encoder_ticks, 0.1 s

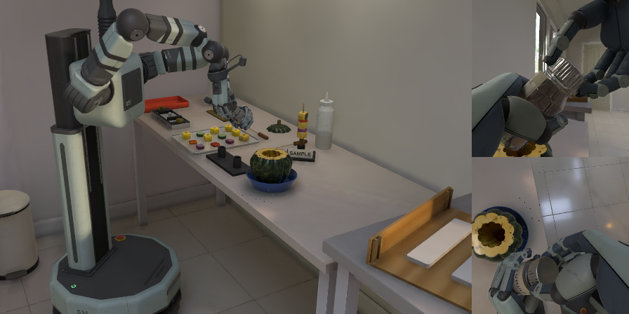R joints 142 9 54 95 55 -37 100, 509 -27 264, 30 62 -72, -6 -75 -66, 34, tips 9 15 104, 19 60 105, 5 63 105, -11 55 102. L joints 103 33 41 112 -46 26 -45, 531 -26 212, 22 -90 -37, -85 1 -52, 5, tips 14 -27 102, 16 -50 103, 4 -40 103, -10 -46 102. Torso joints 595. Base. Camera 964 -1591 747, -25 89 -37, 96 28 1
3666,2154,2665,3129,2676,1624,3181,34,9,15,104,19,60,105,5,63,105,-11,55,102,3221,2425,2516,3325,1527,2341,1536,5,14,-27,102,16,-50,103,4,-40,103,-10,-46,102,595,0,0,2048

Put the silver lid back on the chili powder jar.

3667,2157,2664,3126,2679,1613,3179,18,22,41,97,17,50,103,4,56,103,-10,53,101,3215,2427,2516,3321,1517,2343,1532,54,13,-4,105,17,-77,106,3,-74,106,-11,-74,103,596,0,0,2048
